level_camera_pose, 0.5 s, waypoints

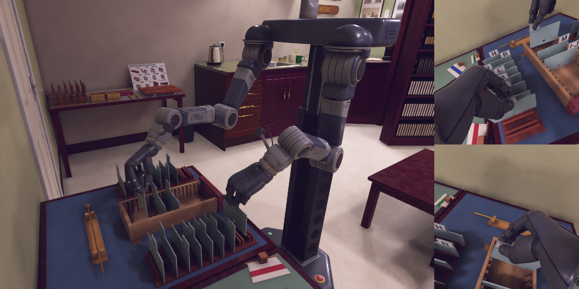R -221 451 709, 15 91 -38, -90 -3 -43, 0, tips 15 40 124, 23 52 125, 7 54 125, -10 43 56, -22 42 51. L 55 457 671, -21 94 27, 86 5 50, 0, tips 15 -41 124, 23 -54 126, 5 -54 125, -10 -42 56, -22 -42 51. Base. Camera 600, 0 39 92, 100 -1 0
R445613427515591462410497457000t500500500i500500500m500500500r500500500l500500500 L514614418479594527586505550000t500500500i500500500m500500500r500500500l500500500 B500500500

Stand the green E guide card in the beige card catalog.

R446615426512593466410495456000t504516494i498491496m499493497 Lt501485494i499509496m500508496r500499499
